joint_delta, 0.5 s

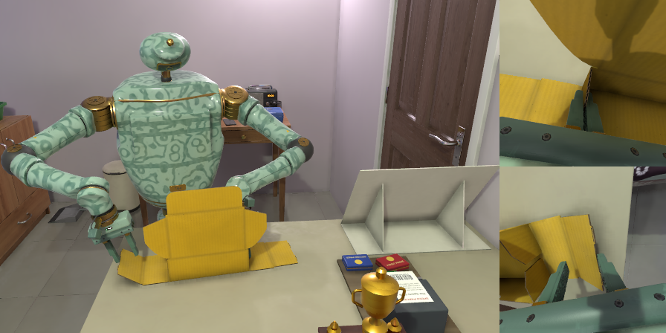R joints 82 48 -88 101 108 -81 79, 493 -186 841, 2 27 -96, -7 -96 -28, 45. L joints 66 42 -88 110 35 -78 101, 556 154 815, 72 -7 -69, -10 -100 0, 2. Torso joints 282. Base. Camera 1532 -89 1490, -90 24 -37, 26 96 -2

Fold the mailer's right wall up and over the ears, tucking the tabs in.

R515504520517537503498459 L481497493494448512517498 T499 B500500500
